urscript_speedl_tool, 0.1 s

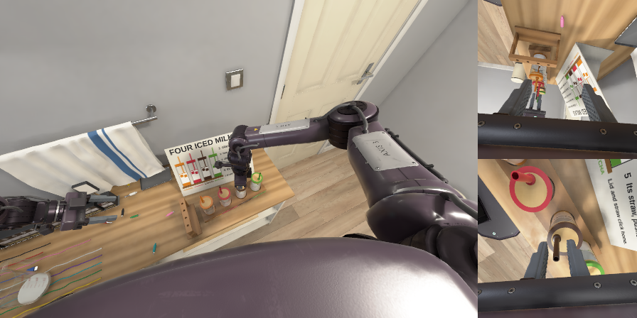R 8 660 328, 0 100 -1, 0 1 100, 26. L -458 575 187, 65 70 30, -47 5 88, 70. Base. Camera 830, 0 82 58, 100 0 0

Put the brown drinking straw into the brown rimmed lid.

speedl(in_tool([-0.035, -0.003, -0.136, 0.00, 0.01, 0.26]), a=5) # right
rq_move(186) # right
speedl(in_tool([0.000, 0.000, 0.000, 0.00, 0.00, 0.00]), a=5) # left
rq_move(93) # left
set_base([0.000, 0.000, 0.00])
